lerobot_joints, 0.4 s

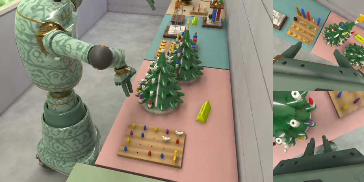R joints 107 45 -124 128 83 -86 148, 424 -227 108, 26 -15 -95, -54 -84 -1, 26. L joints 132 50 -107 95 118 -88 67, 599 278 404, 50 -4 -87, -6 -100 1, 110. Torso joints 288. Base. Camera 399 -1304 901, 5 81 -59, 100 -6 -1
{"right_j1.pos": 106.5, "right_j2.pos": 45.2, "right_j3.pos": -124.3, "right_j4.pos": 127.6, "right_j5.pos": 83.3, "right_j6.pos": -85.7, "right_j7.pos": 148.1, "right_grip.pos": 24, "left_j1.pos": 132.1, "left_j2.pos": 50.0, "left_j3.pos": -106.9, "left_j4.pos": 95.4, "left_j5.pos": 117.7, "left_j6.pos": -87.5, "left_j7.pos": 67.4, "left_grip.pos": 100, "t1.pos": 288.1, "forward.pos": 0.0, "left.pos": 0.0, "turn_left.pos": 0.0}

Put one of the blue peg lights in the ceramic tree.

{"right_j1.pos": 104.9, "right_j2.pos": 64.0, "right_j3.pos": -122.6, "right_j4.pos": 121.4, "right_j5.pos": 77.9, "right_j6.pos": -74.7, "right_j7.pos": 111.4, "right_grip.pos": 24, "left_j1.pos": 132.1, "left_j2.pos": 50.0, "left_j3.pos": -106.9, "left_j4.pos": 95.3, "left_j5.pos": 117.7, "left_j6.pos": -87.6, "left_j7.pos": 67.4, "left_grip.pos": 100, "t1.pos": 288.1, "forward.pos": 0.0, "left.pos": 0.1, "turn_left.pos": 0.0}
